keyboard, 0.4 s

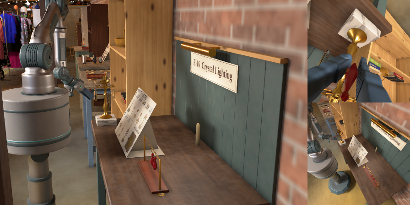R -392 501 2157, 59 68 44, -63 4 78, 15. Base. Camera 681, 0 24 97, 100 0 0

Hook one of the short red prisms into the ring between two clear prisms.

> d4 s2 x5
